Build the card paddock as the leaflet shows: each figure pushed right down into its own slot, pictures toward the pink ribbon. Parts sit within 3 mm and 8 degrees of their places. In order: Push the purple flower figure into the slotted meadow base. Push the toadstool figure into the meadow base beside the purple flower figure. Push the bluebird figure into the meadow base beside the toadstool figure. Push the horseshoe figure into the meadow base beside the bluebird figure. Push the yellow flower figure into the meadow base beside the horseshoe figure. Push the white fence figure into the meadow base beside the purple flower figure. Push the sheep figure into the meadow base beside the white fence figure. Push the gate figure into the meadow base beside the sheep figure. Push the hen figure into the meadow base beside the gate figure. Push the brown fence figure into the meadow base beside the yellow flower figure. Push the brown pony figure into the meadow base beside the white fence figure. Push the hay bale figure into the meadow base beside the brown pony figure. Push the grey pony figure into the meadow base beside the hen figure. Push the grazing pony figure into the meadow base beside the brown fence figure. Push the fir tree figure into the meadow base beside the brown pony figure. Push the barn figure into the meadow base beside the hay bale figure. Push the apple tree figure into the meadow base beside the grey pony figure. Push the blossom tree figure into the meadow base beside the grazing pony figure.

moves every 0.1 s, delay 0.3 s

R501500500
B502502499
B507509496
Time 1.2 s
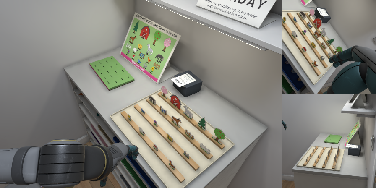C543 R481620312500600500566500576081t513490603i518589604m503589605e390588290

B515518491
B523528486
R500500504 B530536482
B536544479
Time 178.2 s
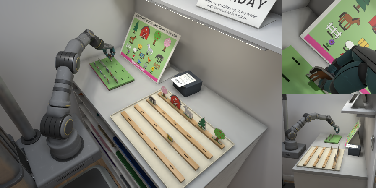C543 R442674528507600505583491555000t513533604i517543605m504544605e417620428

R497505504t502512496m500497499
hold
R501500500501500500500
hold
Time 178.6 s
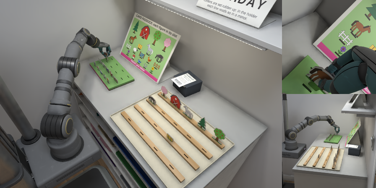C543 R435677534507600505583492554000t513533604i517543605m504544605e413631436

R501499499
hold
hold
R501500499
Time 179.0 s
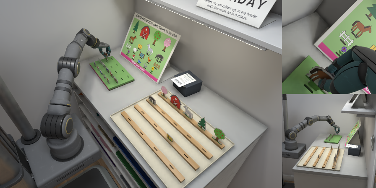C543 R435677535507600506583491554000t513533604i517544605m504544605e413631436

R500502499500500499500
R500504499499500498500
R499506499
R500507499499501498500
R500507499
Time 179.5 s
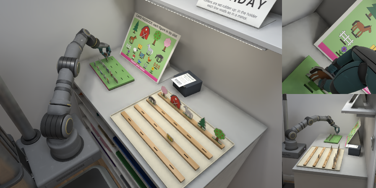C543 R435677534507600506583491554000t513533604i517544605m504544605e413631436

R500507499
R500506499
R500506499
R501506499
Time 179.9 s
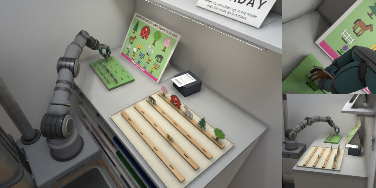C543 R435680534509599505584489554000t513533604i517544605m504544605e412632437

R501505500
hold
hold
R500500499
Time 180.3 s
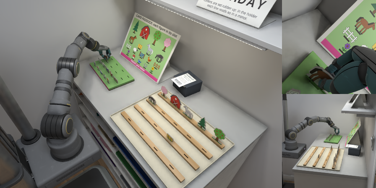C543 R435682534510599505584489554000t513533604i517544605m504544605e412632437

hold
hold
Rt501510496i500493497
Rt501504498i500497499m500498499
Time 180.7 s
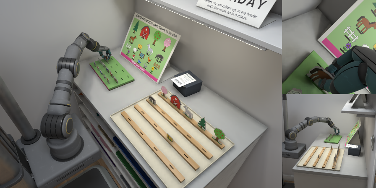C543 R435683534510599505584489554000t513533604i517544605m504544605e412632437

Rt500499500i500501500m500501500
Rt500499500
Rt500499500i500502500m500502500
Rt500498500i500502500m500503500
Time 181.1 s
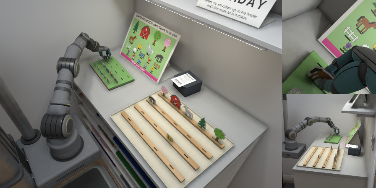C543 R435683534510599505584489554000t513533604i517544605m504544605e412632437

Rt500495500i500505500m500505500
Rt500494500i500507500m500507500
Rt500497500m500505500
hold
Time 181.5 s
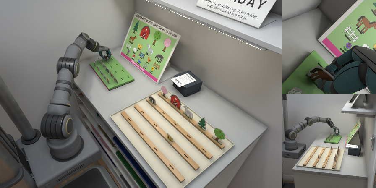C543 R435683534510599505584489554003t513531604i517546605m504546605e412632437

Rt500500501
R501496499
R501492499
R501485499
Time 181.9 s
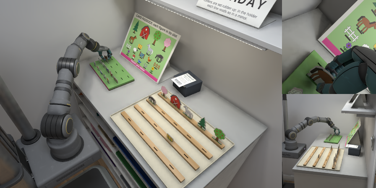C543 R435683534510599505584489554014t513526604i517553605m504553605e412632437

R501479500
R501473500
R501470499
R505472493
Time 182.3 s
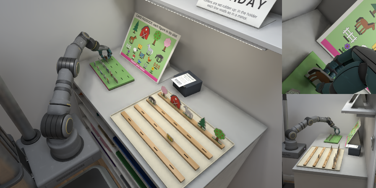C543 R435681534510599505584489554015t513526605i517553605m504553605e412632437

R512476486
R525483474500499500500
R536489463e520455464
R545494453
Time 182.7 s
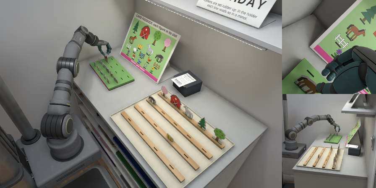C543 R436671533510599505584489554015t513526605i517553605m504553605e413629435

R548496448
R549497447
R549498447
R549498446499499501500
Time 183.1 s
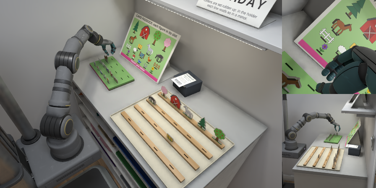C543 R446667524510599505583489555015t513526605i517553605m504553605e418617426

R549497446
R548496445
R547497445
R545497444
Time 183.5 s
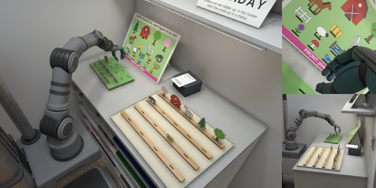C543 R462667507510599505583489555015t513526605i517553605m504553605e422607412

R544497443500499501500
R541497441
R540498440
R537500438
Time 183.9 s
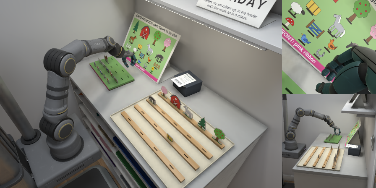C543 R479666488509599505582490556015t513526605i517553605m504553605e423601400

R536502438
R533505436499499500500
R531507436
R529508435
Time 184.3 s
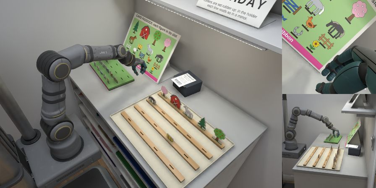C543 R493665469508600506582490556015t513526605i517553605m504553605e421598391

R527509434
R525509433500499500500
R523509432
R521509432
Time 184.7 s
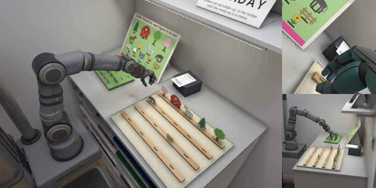C543 R504667447508600505582490557015t513526605i517553605m504553605e420597385

R520508432
R519509432499499501500
R519509432
R519509432
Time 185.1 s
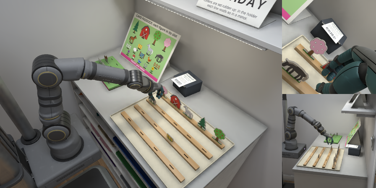C543 R512670425508600506581490557015t513526605i517553605m504553605e420597382

R518509433500499500500
R517508439
R514507448500499500500
R510507463
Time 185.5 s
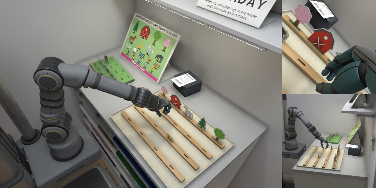C543 R519673402507600505581491558015t513526605i517553605m504553605e425598379

R507508476
R504506488
hold
R500501499
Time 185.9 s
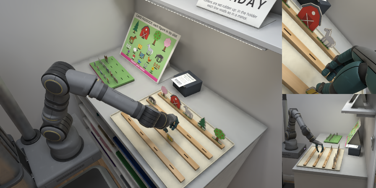C543 R524676383507600506580491559015t513526605i517553605m504553605e432600376

hold
hold
R500507501
R500515502
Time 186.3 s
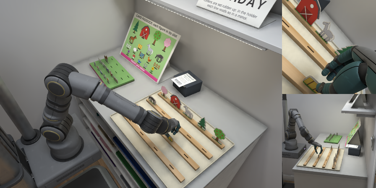C543 R525678380507600505580491559015t513526605i517553605m504553605e433601375

R500519502
R500517501500501500500
hold
R500505500
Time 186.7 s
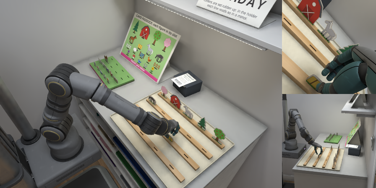C543 R525680381507600505580491559015t513526605i517553605m504553605e434601375

hold
hold
hold
Rt500504500i500497500m500497500
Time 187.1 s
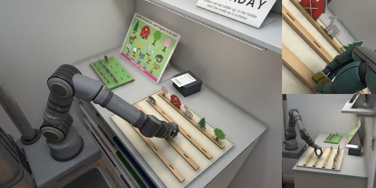C543 R525684381507600505581491558015t513526605i517553605m504553605e435602375

Rt500506500i500495500m500495500
Rt500506500i500495500m500495500
Rt500506500i500494500m500495500
Rt500506500i500494500m500495500
Ri500494500m500495500
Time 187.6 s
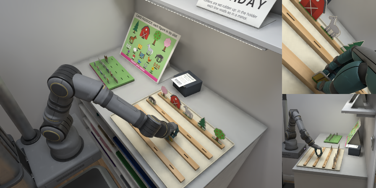C543 R525684381507600505581491558007t513530605i517550606m504550605e436602375

Rt500504498i500497498m500499499
Rt501510496i500494497m500498498
Rt502515494i500492496m500497498
Rt502515494m500496498
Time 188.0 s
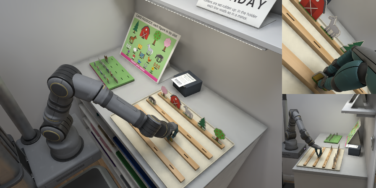C543 R525684381507600505581491558000t513533606i517545606m504545606e436602375

Ri499491496
Rm500495497
hold
hold
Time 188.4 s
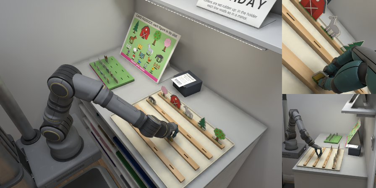C543 R525684381507600505581491558000t513535605i519545605m504546605e436602375

hold
hold
R500499500
R500497500
R500493500
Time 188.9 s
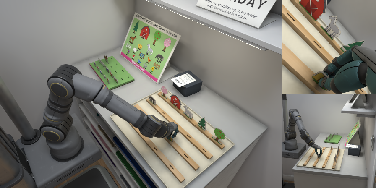C543 R525684381507600505581491558000t513535604i518545605m503546605e436602375

R501488500
R501483500
R501483500
R500486501
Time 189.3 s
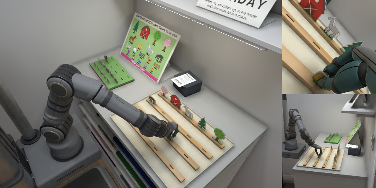C543 R525683381507600505581491558000t513535604i518545605m503546605e435601375

R500491501
hold
hold
hold
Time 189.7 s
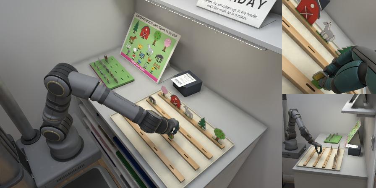C543 R525677381507600505581491558000t513535604i518545605m503546605e433601375

R499496507
R497491515
R493488530
R490489543
R487490556
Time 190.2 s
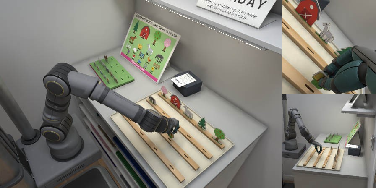C543 R525677381507600505581491558000t513535604i518545605m503546605e432600375

R486490564500501500500
R484489568
R483490569500501501500
R483490570
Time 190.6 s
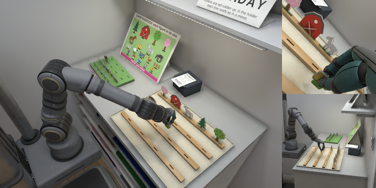C543 R522673393507600505581491558000t513535604i518545605m503546605e427598378

R483492570500501501500
R481494569500501500500
R479496568
R476499568
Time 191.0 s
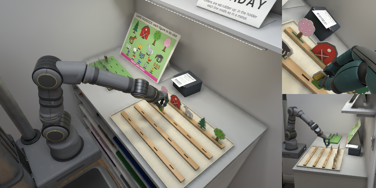C543 R515670416507600505581492558000t513535604i518545605m503546605e421597381

R474500567500501500500
R471503566
R468504564
R466505562501501500500
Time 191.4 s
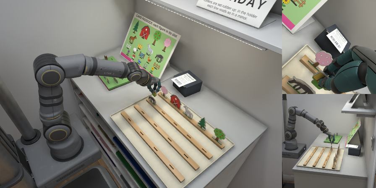C543 R508668439507600504582492557000t513535604i518545605m503546605e421597384

R463505561
R461506559501502500500
R459506558
R456507556
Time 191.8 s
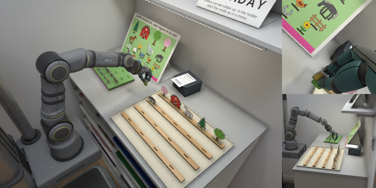C543 R497669461507600504582493556000t513535604i518545605m503546605e422598390

R454506554500501500500
R452506552
R452506551500501500500
R451507551
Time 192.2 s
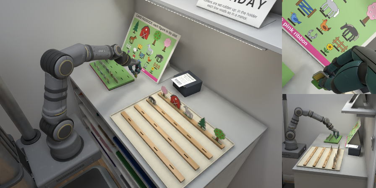C543 R483671481507600504583492555000t513535604i518545605m503546605e422600398

R451507550
R452506549500501500500
R454506546e495524534
R461506539e495523531
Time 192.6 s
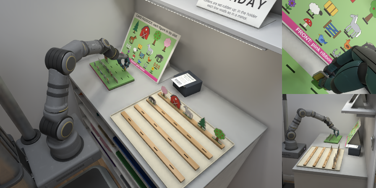C543 R466674498507600503584492554000t513535604i518545605m503546605e421604408

R469506531
R481506520501500501500
R489507511
hold
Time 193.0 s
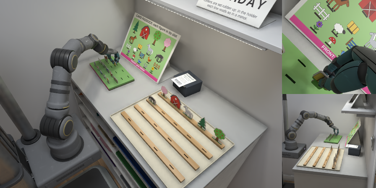C543 R448676515507600503584493553000t513535604i518545605m503546605e418614422

hold
hold
R501500500
hold
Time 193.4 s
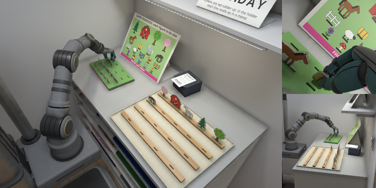C543 R444678519506600503584493553000t513535604i518545605m503546605e417616425

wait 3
Ri499490496m501496498
R501499498
hold
hold
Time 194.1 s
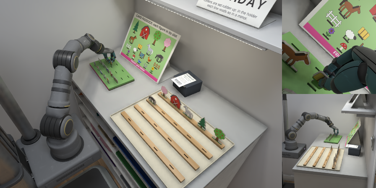C543 R444678520506600504584493553000t513535604i518545605m503546605e417616425

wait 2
R501501499499501500500
R501503499
R501505499499502500500
R501506499500503500500
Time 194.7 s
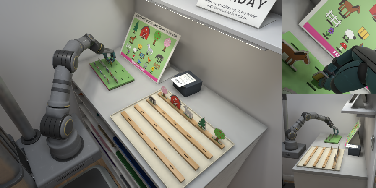C543 R444678519506600504584493553000t513535604i518545605m504546605e417616425

R501507499
R501507499
R501507499
R501506500
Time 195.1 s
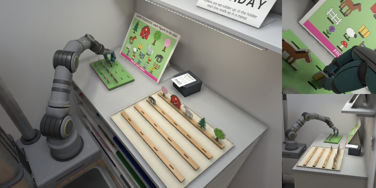C543 R444680519506600502585493551000t513535604i518545605m504546605e417617425

R501507499
R501499499
hold
hold
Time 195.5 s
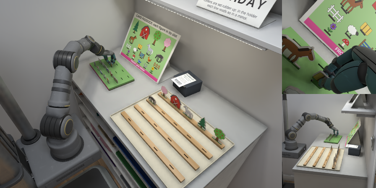C543 R444682519506600503586493550000t513535604i518545605m504546605e417617426

hold
hold
hold
hold
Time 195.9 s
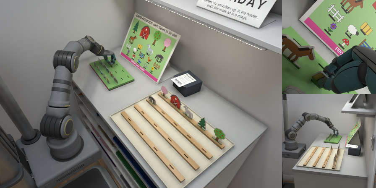C543 R444682519506600503586493550000t513535604i518545605m504546605e417617426

R501500500
R501501500
R501504500
R501505500
R501506499
R501504499
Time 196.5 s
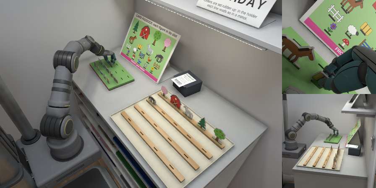C543 R444682519506600503586493550000t513535604i518545605m504546605e417617426

hold
hold
R500500500
hold
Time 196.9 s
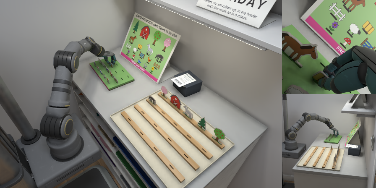C543 R444684519506600503586493550000t513535604i518545605m504546605e417618427

Rt501511496i499492497m500497499
Rt500504499i500497499m500499500
Rt500499500i500501500m500501500
Rt500499500i500501500
R501500499t500498500i500502500m500502500
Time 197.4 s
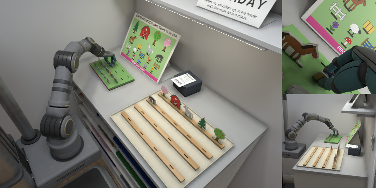C543 R444684519506600503586493550000t513535604i518545605m504546605e417618427

Rt500498500i500502500m500503500
Rt500494500i500506500m500506500
Rt500494500
Rm500503500
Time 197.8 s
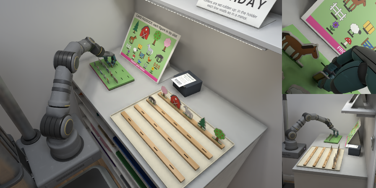C543 R444684519506600503586493550002t513532605i518547606m504548605e417618427

Rm499501500
Ri499501500
hold
hold
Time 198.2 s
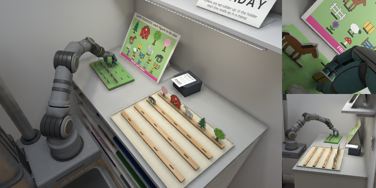C543 R444684519506600503586493550014t513527605i518552606m504553605e417618427

R501496499
R501492499
R501486500
R500481500
R501472499
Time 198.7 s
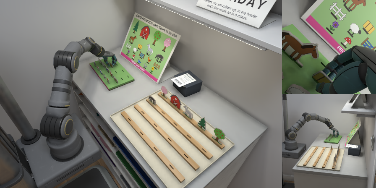C543 R444684519506600503586493550015t513526605i517553606m503553605e417618427

R503466496500499500500
R515466485
R528472472
R540481458500499500500
